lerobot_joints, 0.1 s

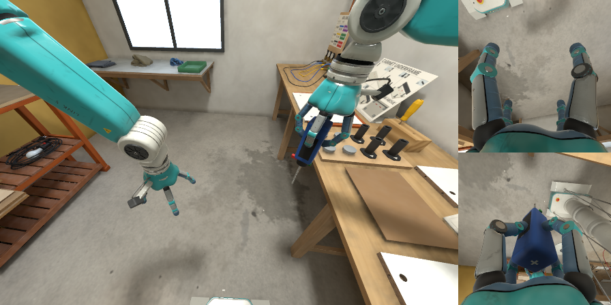R joints 55 42 -59 97 69 -89 -79, 451 -183 270, 0 4 -100, -76 65 3, 34, tips 0 -23 121, 23 0 121, 0 25 122, -24 0 122. L joints 78 26 -127 85 -110 37 -149, 419 191 89, 12 7 -99, -50 87 0, 126, tips 0 72 123, 73 0 123, 0 -73 123, -73 0 123. Torso joints 680. Base. Head 2 42. Camera 160 3 481, 74 3 -67, 3 -100 0
{"right_j1.pos": 55.0, "right_j2.pos": 42.1, "right_j3.pos": -59.3, "right_j4.pos": 97.4, "right_j5.pos": 69.2, "right_j6.pos": -89.1, "right_j7.pos": -78.6, "right_grip.pos": 27, "right_thumb_x.pos": 0.0, "right_thumb_y.pos": -23.2, "right_thumb_z.pos": 121.0, "right_index_x.pos": 23.4, "right_index_y.pos": 0.0, "right_index_z.pos": 121.0, "right_middle_x.pos": 0.0, "right_middle_y.pos": 24.6, "right_middle_z.pos": 121.8, "right_ring_x.pos": -24.4, "right_ring_y.pos": 0.0, "right_ring_z.pos": 121.7, "left_j1.pos": 78.2, "left_j2.pos": 26.0, "left_j3.pos": -127.5, "left_j4.pos": 85.0, "left_j5.pos": -109.8, "left_j6.pos": 37.2, "left_j7.pos": -148.7, "left_grip.pos": 100, "left_thumb_x.pos": 0.0, "left_thumb_y.pos": 72.4, "left_thumb_z.pos": 123.4, "left_index_x.pos": 72.5, "left_index_y.pos": 0.0, "left_index_z.pos": 123.2, "left_middle_x.pos": 0.0, "left_middle_y.pos": -73.0, "left_middle_z.pos": 123.2, "left_ring_x.pos": -72.9, "left_ring_y.pos": 0.0, "left_ring_z.pos": 123.2, "t1.pos": 679.6, "forward.pos": 0.0, "left.pos": 0.0, "turn_left.pos": 0.0, "pan.pos": 2.0, "tilt.pos": 42.0}

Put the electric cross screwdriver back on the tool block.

{"right_j1.pos": 55.0, "right_j2.pos": 42.2, "right_j3.pos": -59.2, "right_j4.pos": 97.3, "right_j5.pos": 69.3, "right_j6.pos": -89.1, "right_j7.pos": -78.7, "right_grip.pos": 16, "right_thumb_x.pos": 0.0, "right_thumb_y.pos": 14.8, "right_thumb_z.pos": 91.1, "right_index_x.pos": -23.6, "right_index_y.pos": 0.0, "right_index_z.pos": 74.0, "right_middle_x.pos": 0.0, "right_middle_y.pos": -24.3, "right_middle_z.pos": 73.0, "right_ring_x.pos": 23.5, "right_ring_y.pos": -2.0, "right_ring_z.pos": 74.7, "left_j1.pos": 78.2, "left_j2.pos": 25.9, "left_j3.pos": -127.5, "left_j4.pos": 84.9, "left_j5.pos": -109.7, "left_j6.pos": 37.2, "left_j7.pos": -148.8, "left_grip.pos": 100, "left_thumb_x.pos": 0.0, "left_thumb_y.pos": 71.8, "left_thumb_z.pos": 123.3, "left_index_x.pos": 72.6, "left_index_y.pos": 0.0, "left_index_z.pos": 123.1, "left_middle_x.pos": 0.0, "left_middle_y.pos": -72.6, "left_middle_z.pos": 123.2, "left_ring_x.pos": -73.3, "left_ring_y.pos": 0.0, "left_ring_z.pos": 123.1, "t1.pos": 679.7, "forward.pos": 59.1, "left.pos": 1.1, "turn_left.pos": -2.5, "pan.pos": 1.9, "tilt.pos": 42.0}
